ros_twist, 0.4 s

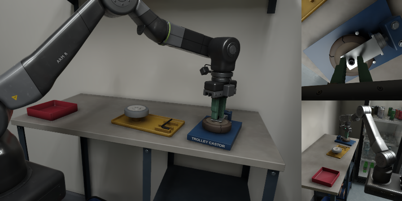R 519 -494 75, 0 0 -100, 81 -58 0, 21. Base. Camera -221 -540 324, 89 36 -27, 38 -92 2

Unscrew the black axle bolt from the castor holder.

twist: {linear: {x: 0.002, y: 0.000, z: 0.002}, angular: {x: 0.01, y: -0.01, z: -2.24}}
gripper: {position: 0.021}
cmd_vel: {linear: {x: 0.000, y: 0.000}, angular: {z: 0.000}}
